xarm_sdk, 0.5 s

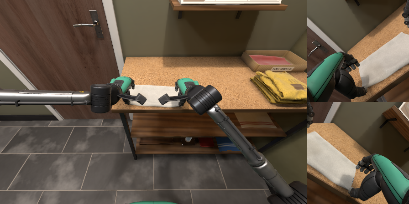R 543 -112 872, 34 0 -94, 94 4 34, 55, tips 15 12 124, 21 82 126, 4 82 125, -12 83 122, -27 84 109. L 552 101 873, 35 -5 -94, -93 12 -35, 58, tips 15 -11 124, 21 -84 125, 4 -84 125, -12 -84 122, -28 -86 109. Base. Head 0 38. Camera 158 0 1256, 68 0 -74, 0 -100 0
right.set_servo_cartesian([543.3, -111.7, 871.9, 160.3, 0.7, 92.4])
right.set_gripper_position(487)
right.move_thumb(15.4, 12.0, 124.2)
right.move_index(21.0, 82.1, 125.6)
right.move_middle(4.1, 82.0, 125.0)
right.move_ring(-12.1, 82.5, 121.6)
right.move_little(-27.2, 83.8, 109.3)
left.set_servo_cartesian([552.4, 101.4, 873.4, -159.3, -0.1, -97.3])
left.set_gripper_position(514)
left.move_thumb(15.0, -10.6, 124.1)
left.move_index(21.1, -83.9, 125.2)
left.move_middle(3.6, -83.5, 125.1)
left.move_ring(-12.4, -83.8, 121.6)
left.move_little(-27.5, -85.9, 109.0)
base.move(0.0, 0.0, 0.0)
head.move(0.0, 37.9)

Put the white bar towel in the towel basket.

right.set_servo_cartesian([549.3, -102.0, 858.7, 156.9, 0.7, 90.0])
right.set_gripper_position(545)
right.move_thumb(15.4, 8.2, 124.2)
right.move_index(21.0, 84.9, 125.5)
right.move_middle(4.1, 84.9, 125.0)
right.move_ring(-12.1, 85.4, 121.5)
right.move_little(-27.2, 88.1, 109.3)
left.set_servo_cartesian([552.6, 107.7, 858.9, -155.8, -0.1, -105.1])
left.set_gripper_position(682)
left.move_thumb(15.0, -0.9, 124.0)
left.move_index(21.1, -93.1, 125.2)
left.move_middle(3.6, -93.1, 125.0)
left.move_ring(-12.4, -93.6, 121.6)
left.move_little(-27.5, -93.0, 108.3)
base.move(-0.2, 0.0, 0.0)
